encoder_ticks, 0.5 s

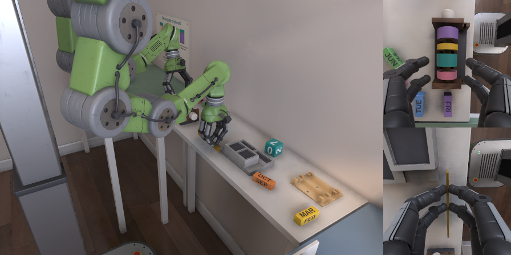R joints -25 -24 74 50 136 126 -20, 438 -34 39, 0 0 -100, -100 0 0, 0, tips 18 -6 147, 18 8 147, -18 8 146, -18 -7 146. L joints 25 -7 62 56 127 163 89, 476 297 104, 0 -35 -94, -100 0 0, 60, tips 18 38 146, 18 -38 147, -18 -38 147, -18 38 147. Torso joints 777. Base. Camera -68 -750 586, 44 75 -49, 87 -50 1
1769,1779,2895,2616,3593,3477,1826,0,18,-6,147,18,8,147,-18,8,146,-18,-7,146,2335,1967,2751,2686,3492,3908,3065,60,18,38,146,18,-38,147,-18,-38,147,-18,38,147,777,0,0,2048

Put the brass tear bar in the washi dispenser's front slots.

1738,1790,2969,2589,3528,3578,1792,0,18,7,140,18,-9,138,-18,-9,138,-18,7,139,2334,1967,2750,2686,3492,3908,3065,61,18,38,146,18,-39,147,-18,-38,147,-18,37,146,777,0,0,2048
